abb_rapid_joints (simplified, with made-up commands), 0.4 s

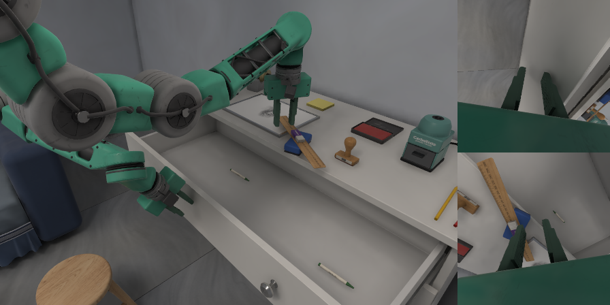R joints -6 20 39 45 133 130 78, 584 -173 247, 1 0 -100, -87 49 -1, 32. L joints -64 -34 55 59 124 79 142, 292 -96 60, 56 -1 -83, 83 0 56, 30. Torso joints 308. Camera -21 -666 648, 53 65 -54, 77 -64 -1
T_ROB_R: MoveAbsJ [-6.2,20.1,39.0,45.1,132.6,130.3,78.5], v10, fine, tool0;
T_ROB_R: g_MoveTo 32.2;
T_ROB_L: MoveAbsJ [-64.2,-33.7,54.6,58.7,124.3,78.8,142.0], v10, fine, tool0;
T_ROB_L: g_MoveTo 30.3;
Set_torso [308.1];

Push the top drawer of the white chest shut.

T_ROB_R: MoveAbsJ [-6.4,15.0,44.8,47.7,128.2,136.8,74.2], v80, fine, tool0;
T_ROB_L: MoveAbsJ [-58.2,-27.5,51.9,55.2,125.7,74.4,138.9], v150, fine, tool0;
T_ROB_L: g_MoveTo 32.5;
